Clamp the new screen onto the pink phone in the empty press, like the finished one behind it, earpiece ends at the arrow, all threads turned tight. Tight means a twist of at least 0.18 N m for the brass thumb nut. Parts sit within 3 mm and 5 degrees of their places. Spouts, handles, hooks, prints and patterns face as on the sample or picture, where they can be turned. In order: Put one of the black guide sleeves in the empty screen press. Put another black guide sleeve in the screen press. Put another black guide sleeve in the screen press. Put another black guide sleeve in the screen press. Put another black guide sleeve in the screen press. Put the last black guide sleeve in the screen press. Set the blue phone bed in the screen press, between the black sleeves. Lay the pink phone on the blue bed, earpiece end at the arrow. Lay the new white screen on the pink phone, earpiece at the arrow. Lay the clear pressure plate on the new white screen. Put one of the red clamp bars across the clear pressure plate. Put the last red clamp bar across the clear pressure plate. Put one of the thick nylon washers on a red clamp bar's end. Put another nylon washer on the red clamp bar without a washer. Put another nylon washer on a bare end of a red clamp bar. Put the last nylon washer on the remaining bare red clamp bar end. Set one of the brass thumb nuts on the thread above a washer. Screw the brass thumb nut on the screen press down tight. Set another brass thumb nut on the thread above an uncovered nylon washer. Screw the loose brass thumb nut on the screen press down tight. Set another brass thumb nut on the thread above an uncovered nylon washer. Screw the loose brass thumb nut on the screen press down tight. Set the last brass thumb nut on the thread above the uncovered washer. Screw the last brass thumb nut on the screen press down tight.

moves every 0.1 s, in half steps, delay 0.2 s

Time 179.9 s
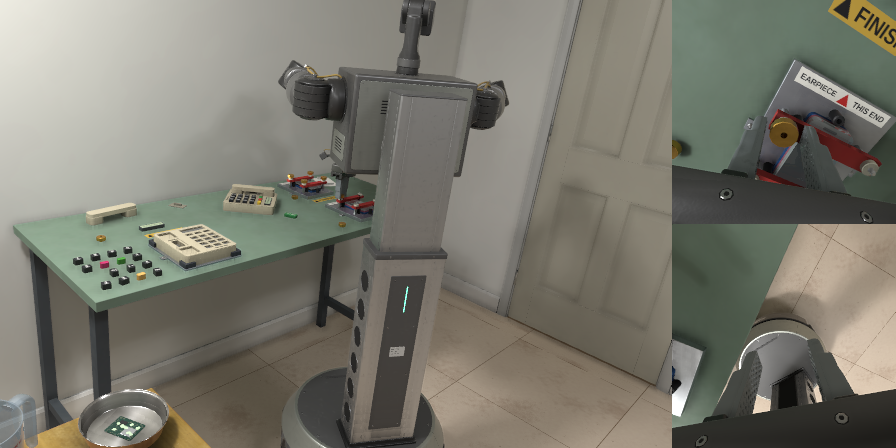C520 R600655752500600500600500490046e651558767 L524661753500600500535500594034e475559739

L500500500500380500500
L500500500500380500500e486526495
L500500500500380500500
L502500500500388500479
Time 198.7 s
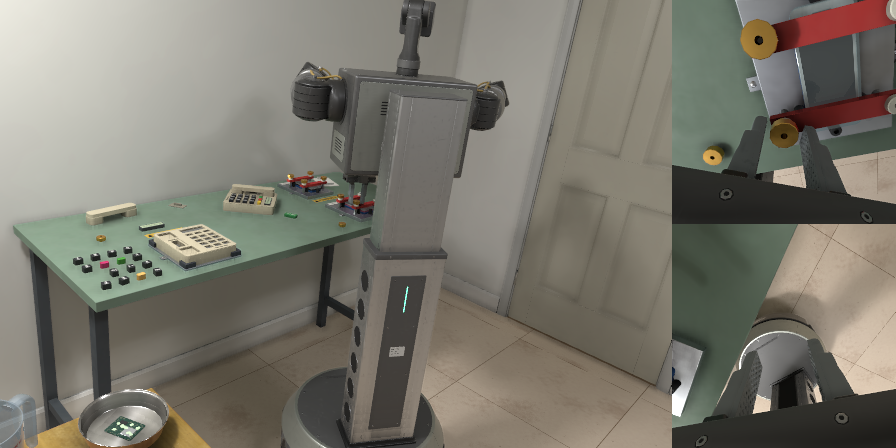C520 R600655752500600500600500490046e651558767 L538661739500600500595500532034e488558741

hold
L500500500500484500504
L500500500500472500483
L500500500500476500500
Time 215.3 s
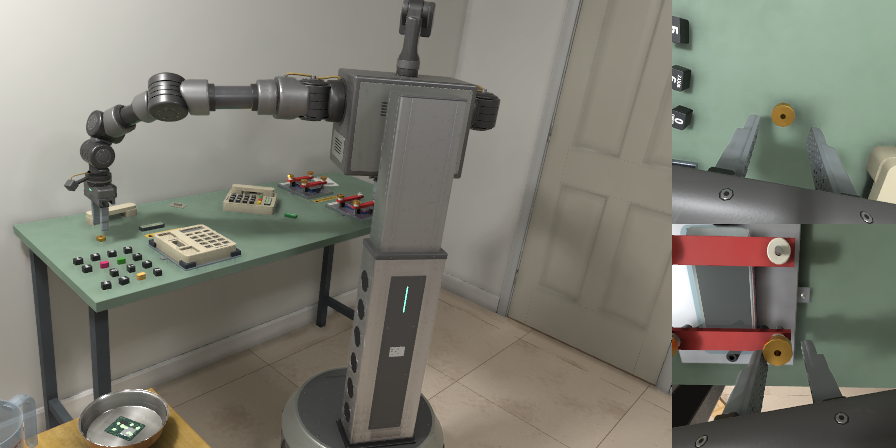C520 R558661759500600499552500586034e609562772 L347665636500600500433500574046e400564622

R493500531
R506500533
R518500533
R530500521
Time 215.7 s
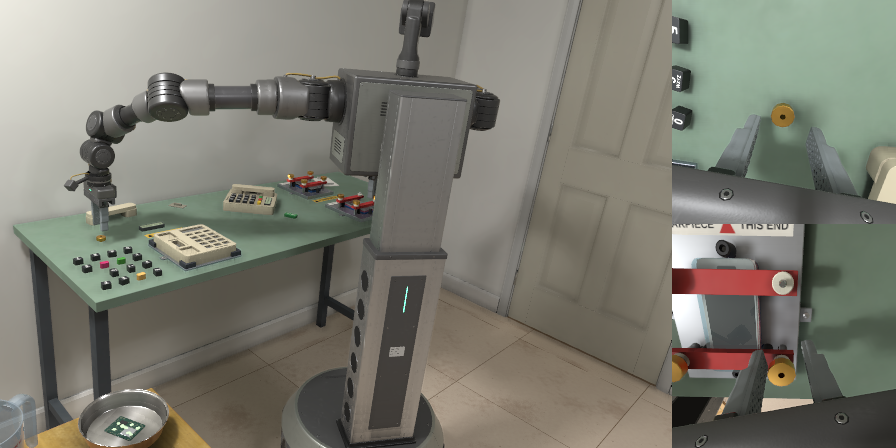C520 R555661763499600499552501585034e608562772 L347665636500600500433500574046e400564622

R533500510
R536500495
R535500483
R533500473
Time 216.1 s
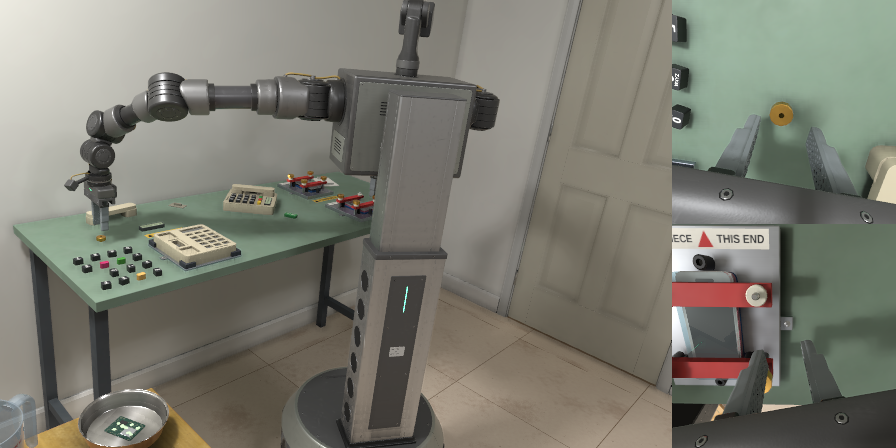C520 R559661768499600501553500585033e613561773 L347665637500600500433500574046e400564622

R524500471
R515500469
R504500466
R491500463
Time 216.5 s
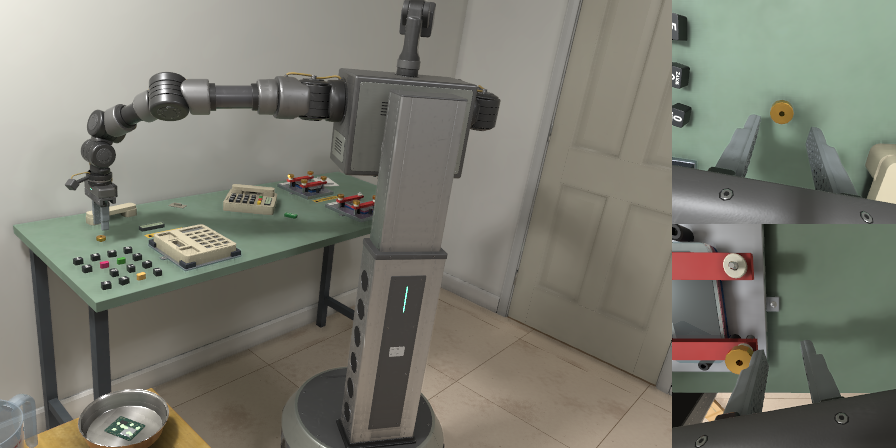C520 R565661765500600501553499585033e617561773 L347665637500600500433500574046e400564622

R478500468
R472500478
R465500490
R462500505
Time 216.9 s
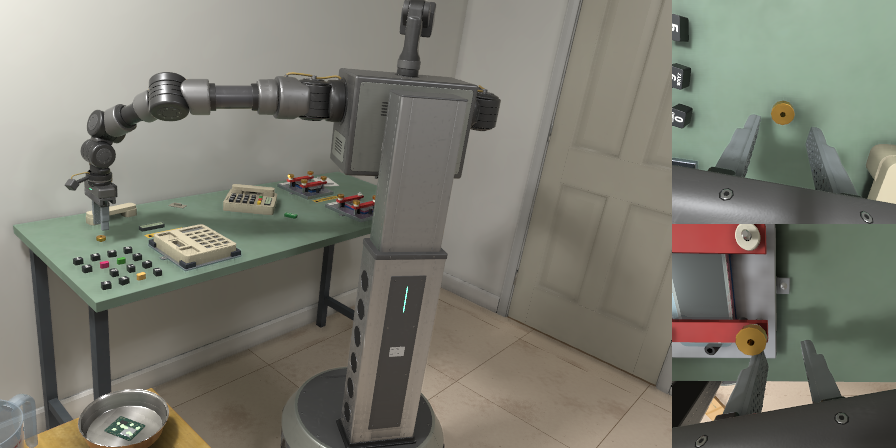C520 R565661759501600500552500585034e614562773 L347665636500600500433500574046e400564622

R467498516
R472498521
R479500522
R486500526
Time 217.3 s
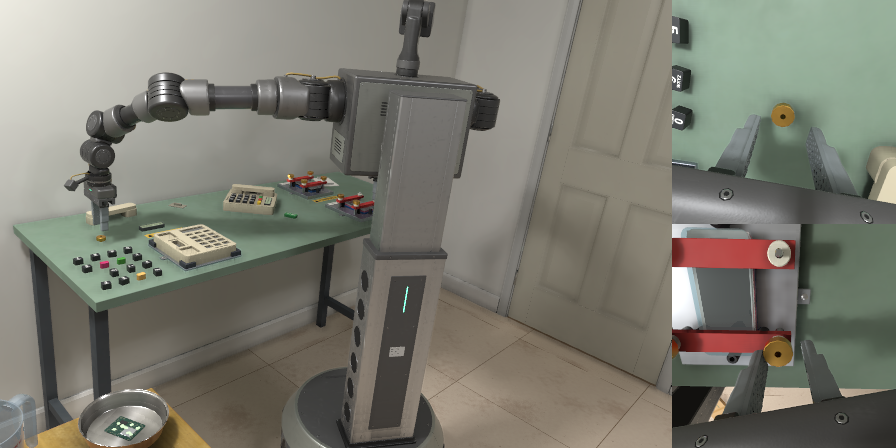C520 R558661759500600500552500586034e609562772 L347665636500600500433500574046e400564622

R496500532e494488499
R509500535e504486501
R520500532e515494502
R530500520e523498503
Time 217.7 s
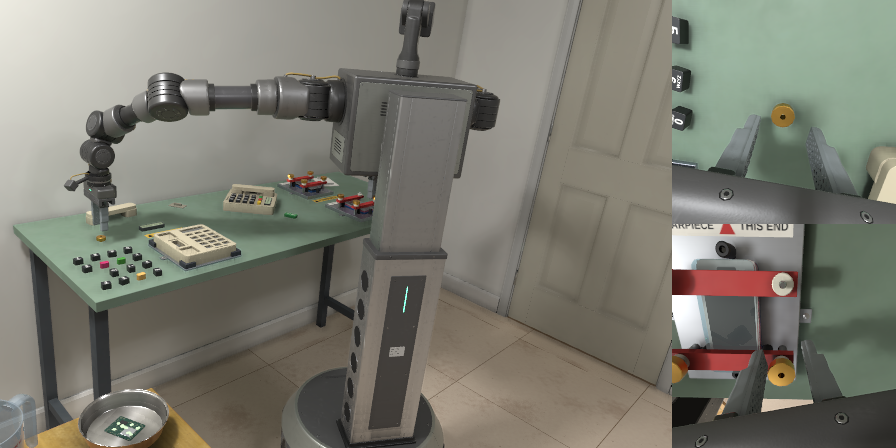C520 R555661763499600500552501585034e608561772 L347665636500600500433500574046e400563622

R532500506
R535500493
R534500481
R531500474
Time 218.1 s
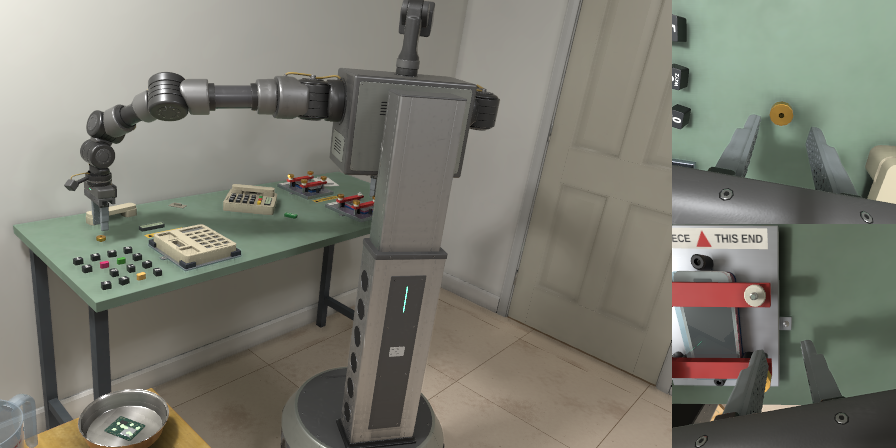C520 R559661768499600501553500585033e613561773 L347665637500600500433500574046e400564622

R526500473
R523500476
R518500475
R506500468
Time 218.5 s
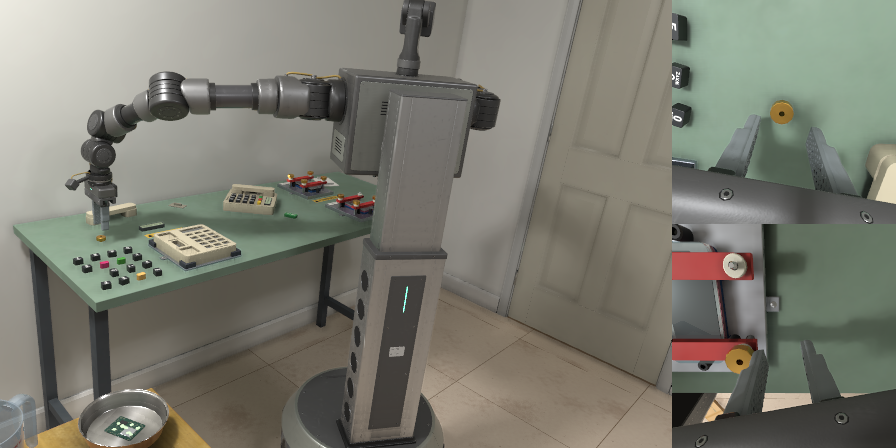C520 R566661765500600501553499585033e617561773 L347665637500600500433500574046e400564623

R495500462
R477500465
R465500476
R459500492
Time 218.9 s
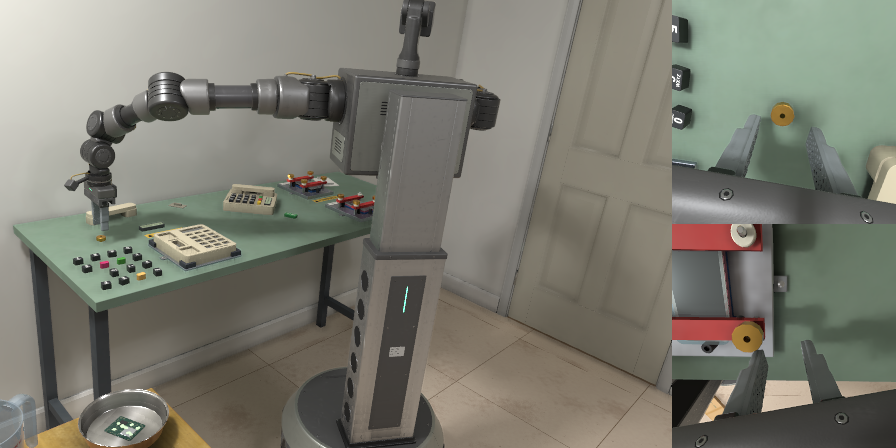C520 R566661758500600500552500585034e615562773 L347665636500600500433500574046e400564622

R460500506
R474500511
hold
hold
